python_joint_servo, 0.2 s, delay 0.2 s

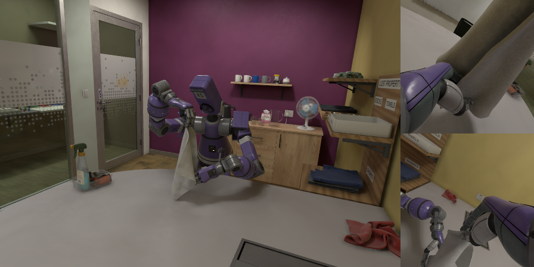R joints 127 17 -28 66 87 -100 -22, 586 -52 398, 5 26 -97, 30 92 26, 0, tips 14 42 123, 22 53 126, 4 54 125, -13 48 122. L joints 80 21 -30 87 83 -67 34, 576 -32 129, -39 -80 -46, -91 39 9, 3, tips 16 -42 121, 21 -58 124, 4 -61 124, -12 -60 121. Torso joints 283. Base. Camera 1699 204 617, -96 -17 -22, -19 98 4
right.servo_j([2.212, 0.297, -0.483, 1.143, 1.520, -1.751, -0.382])
right.gripper.move(0.000)
right.move_thumb(0.014, 0.042, 0.123)
right.move_index(0.022, 0.053, 0.126)
right.move_middle(0.004, 0.054, 0.125)
right.move_ring(-0.013, 0.048, 0.122)
left.servo_j([1.396, 0.367, -0.529, 1.523, 1.456, -1.166, 0.594])
left.gripper.move(0.003)
left.move_thumb(0.016, -0.042, 0.121)
left.move_index(0.021, -0.058, 0.124)
left.move_middle(0.004, -0.061, 0.124)
left.move_ring(-0.012, -0.060, 0.121)
torso.move(0.283)
base.move(0.000, 0.000, 0.000)

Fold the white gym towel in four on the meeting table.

right.move_thumb(0.017, 0.058, 0.117)
right.move_index(0.020, 0.043, 0.121)
right.move_middle(0.004, 0.049, 0.122)
right.move_ring(-0.013, 0.049, 0.122)
left.gripper.move(0.000)
left.move_thumb(0.019, -0.068, 0.108)
left.move_index(0.020, -0.040, 0.117)
left.move_middle(0.005, -0.051, 0.120)
left.move_ring(-0.012, -0.056, 0.121)
